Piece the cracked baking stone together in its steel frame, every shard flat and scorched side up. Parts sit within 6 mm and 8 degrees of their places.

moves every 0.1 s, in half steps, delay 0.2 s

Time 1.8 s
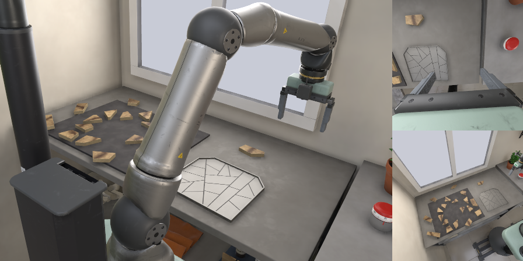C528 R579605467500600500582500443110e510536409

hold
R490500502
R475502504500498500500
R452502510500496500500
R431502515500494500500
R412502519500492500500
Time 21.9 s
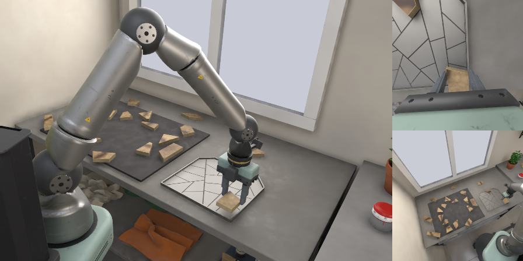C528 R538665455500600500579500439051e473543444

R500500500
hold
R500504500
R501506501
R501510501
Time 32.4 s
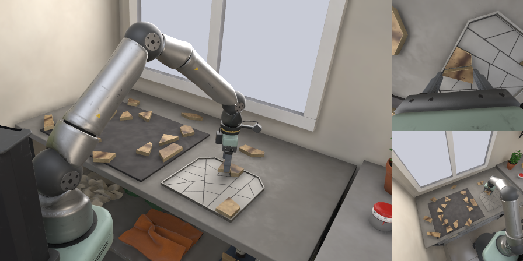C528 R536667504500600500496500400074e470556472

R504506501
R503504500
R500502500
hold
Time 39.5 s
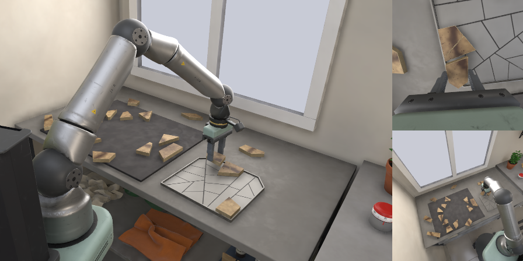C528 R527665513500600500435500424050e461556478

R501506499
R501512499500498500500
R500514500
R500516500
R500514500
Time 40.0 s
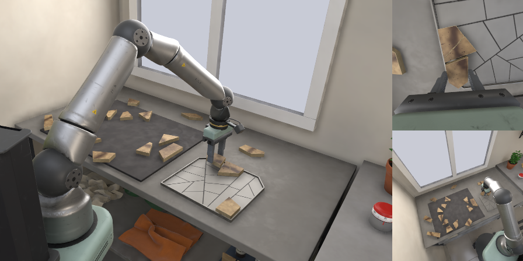C528 R527667513500600500436500423050e461557478

R503510503
R506508503
hold
R503500500
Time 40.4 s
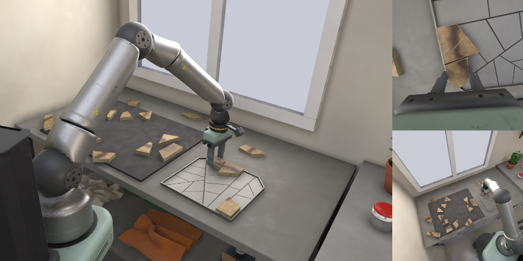C528 R528669513500600500436500423050e462558479

hold
hold
R500500500500500500526
hold
hold
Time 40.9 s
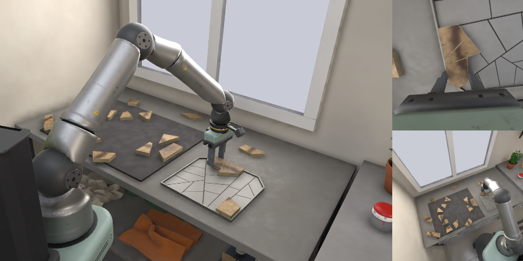C528 R528670514500600500436500423050e463559480

hold
R500498500
R500484500
R499466501
R485448511500496500500
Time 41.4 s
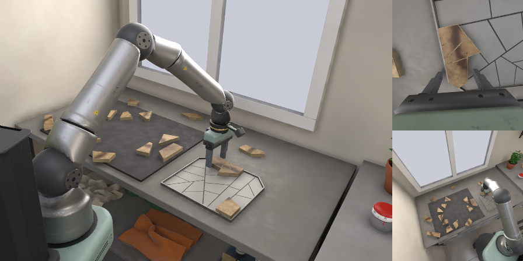C528 R528670514500600500436500423076e463559480

R468436522500490500500
R443442538500482500500
R424460553500476500500
R413478561500474500500
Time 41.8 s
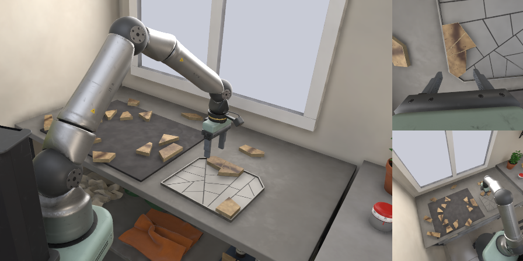C528 R525659516500600500439500421076e458554477

R411490564500472500500
R412496563500472500500
R411500564500472500500
R411500564500472500500
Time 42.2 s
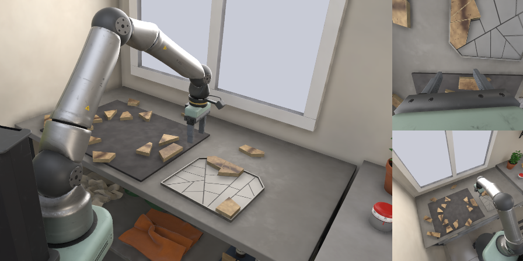C528 R507653529500600500455500411076e448549477

R411500564500472500500
R411500564500472500500
R409502563499472501500
R409500563500472503500
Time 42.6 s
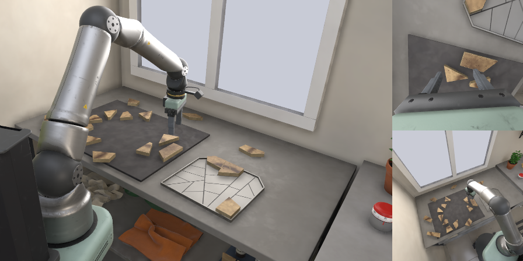C528 R487653543501600500475500403076e440550480

R411500564501472501500
R412500563500472500500
R409502563500472500500
R411500564500472500500
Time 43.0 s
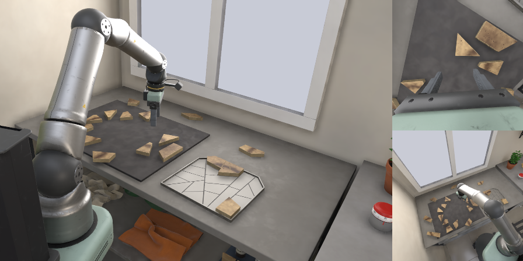C528 R468653557500600500497500400076e433553484

R411500564501472501500
R411500564501472501500
R410500562500472500500
R412502563500472500500
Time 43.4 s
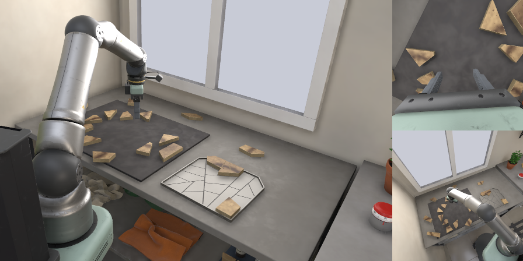C528 R448653571500600500518500402076e427559491

R412504563500472500500
R419508558501474499500
R426514551501478501500
R445522539501482501500
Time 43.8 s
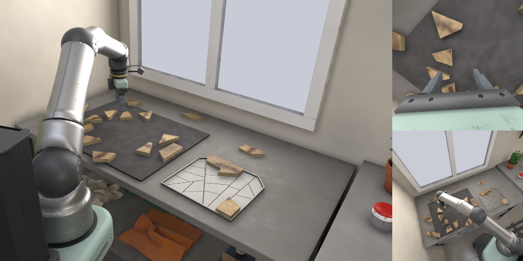C528 R428653585500600499539499408076e420570499

R463528528501488501500
R479528514500494500500
R496524504
R501512501
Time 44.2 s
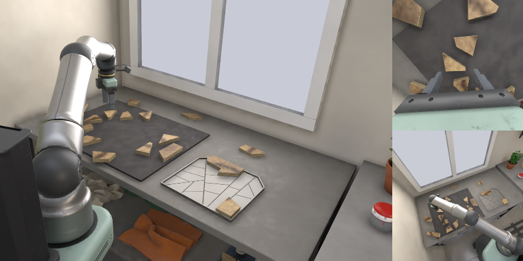C528 R415658594500600500551500414076e416582505

hold
hold
hold
R500510500
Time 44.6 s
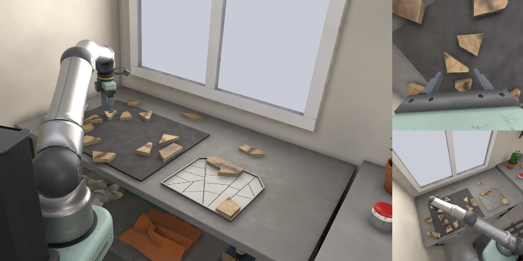C528 R415661595500600499552499415076e416584506

R500522500
R500528500
R500528500501498501500
R501524501
